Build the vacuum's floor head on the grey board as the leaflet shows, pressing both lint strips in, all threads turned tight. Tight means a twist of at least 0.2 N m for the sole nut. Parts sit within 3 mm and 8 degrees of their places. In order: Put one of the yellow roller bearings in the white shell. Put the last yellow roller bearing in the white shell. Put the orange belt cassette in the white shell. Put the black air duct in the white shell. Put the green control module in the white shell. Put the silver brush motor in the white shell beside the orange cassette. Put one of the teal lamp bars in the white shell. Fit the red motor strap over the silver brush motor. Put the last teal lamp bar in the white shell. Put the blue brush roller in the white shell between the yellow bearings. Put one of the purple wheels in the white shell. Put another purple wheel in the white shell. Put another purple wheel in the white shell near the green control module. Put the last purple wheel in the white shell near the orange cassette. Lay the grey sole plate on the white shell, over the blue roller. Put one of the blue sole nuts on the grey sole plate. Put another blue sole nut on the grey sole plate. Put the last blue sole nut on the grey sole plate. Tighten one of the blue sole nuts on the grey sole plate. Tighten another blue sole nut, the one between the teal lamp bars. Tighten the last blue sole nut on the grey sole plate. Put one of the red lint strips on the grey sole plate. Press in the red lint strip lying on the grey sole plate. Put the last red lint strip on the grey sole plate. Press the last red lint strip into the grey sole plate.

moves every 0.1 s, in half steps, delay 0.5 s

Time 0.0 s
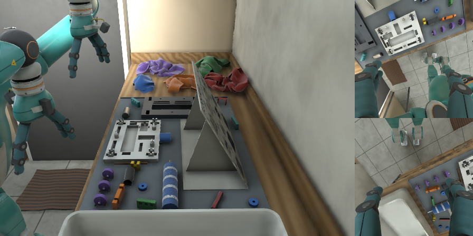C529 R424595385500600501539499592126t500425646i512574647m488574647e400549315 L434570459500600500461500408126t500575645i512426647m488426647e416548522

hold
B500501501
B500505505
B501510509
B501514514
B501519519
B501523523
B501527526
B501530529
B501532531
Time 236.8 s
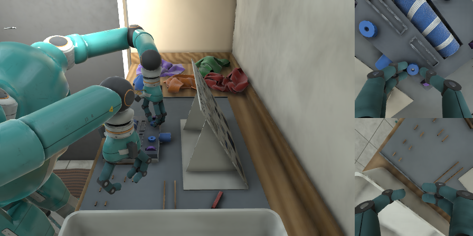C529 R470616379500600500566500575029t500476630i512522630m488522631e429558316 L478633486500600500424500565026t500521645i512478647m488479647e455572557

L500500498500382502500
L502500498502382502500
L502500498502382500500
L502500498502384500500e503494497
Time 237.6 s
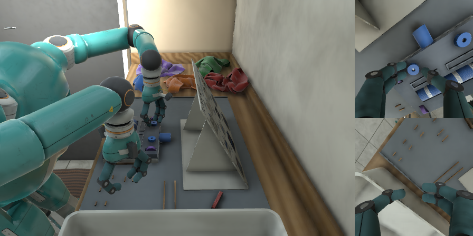C529 R470616379500600500566500575029t500476630i512522630m488522631e429558316 L479633485500600500452500412030t500524645i512476647m488477647e456572557

L502500502502382500500e500494500
L502500500502382500500
L502500500502382502500
L500500502500382502500
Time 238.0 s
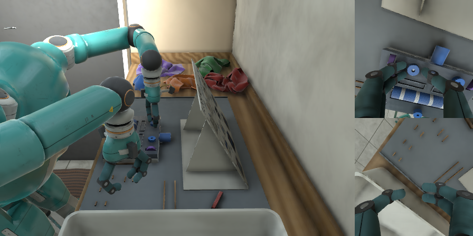C529 R470616379500600500566500575029t500476630i512522630m488522631e429558316 L479633485500600500538500407030t500524645i512476647m488477647e456571556

L500500502500382500500e498494502
L500500502502382500500
L498500502502382502500
L498504502500382502500
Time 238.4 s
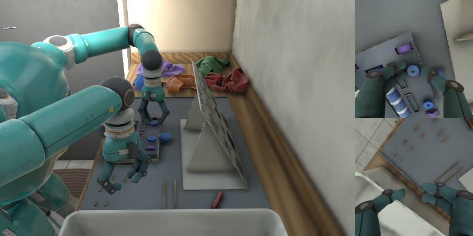C529 R470616379500600500566500575029t500476630i512522630m488522631e429559316 L479633485500600500596500471030t500524645i512476647m488477647e456571556

L500504502500382500500e497496503
L498504500500390500500
L498502500500432502500
hold
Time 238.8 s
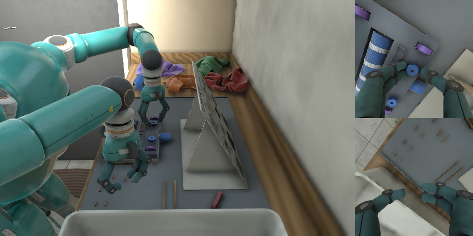C529 R470616379500600500566500575029t500476630i512522630m488522631e429558316 L479633486500600500583500556030t500524645i512476647m488477647e456570557

L500498500500496500500
hold
hold
L500500500500502500500t500496500i500505500m500505500
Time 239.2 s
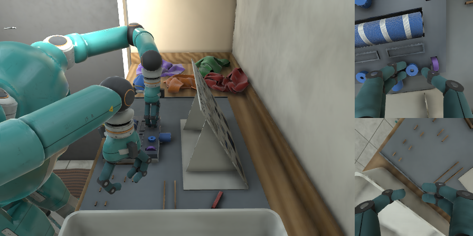C529 R470616379500600500566500575029t500476630i512522630m488522631e429558316 L479634486500600500510500599030t500524645i512476647m488477647e455570557

Lt500495500m500506500
L500500498500502500500i500506500m500506500
L500500498500506500500t500495500i500506500m500506500
L502500500500512500500t500495500i500506499m500501499
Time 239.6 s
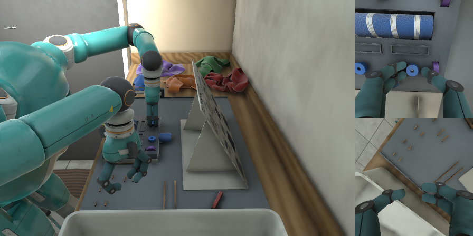C529 R470616379500600500566500575029t500476630i512522630m488522631e429558316 L479634486500600500499500600030t500524645i512476647m488477647e455570557

L502500502500524500500t500498500i500501499
L502502500500560500500t500496498i500505498m500505498
L502502500500596498500t500492497i500509497m500510498e500498500
L500500500500614498500t500492497i500510497m500510498
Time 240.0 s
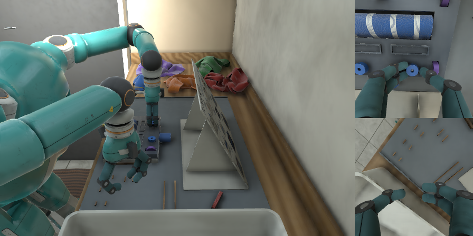C529 R470616379500600500566500575029t500476630i512522630m488522631e429558316 L479634486500600500500500600022t500520645i512481647m488482647e455570557

L500500500500616500500t500492497
L502500500500618500500t500490496i500509497m500509497
L502500500498618498500t500489495i500510496m500509496e500498500
L500500500498618498500m500510496
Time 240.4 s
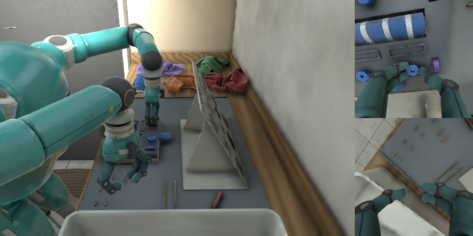C529 R470616379500600500566500575029t500476630i512522630m488522631e429558316 L479634486500600500525500597018t500517645i512482647m488483646e456571557

L500500500500618498500
L500500500500616498500i500509497
L500500500500616500500e500498502
L500500500500618500500
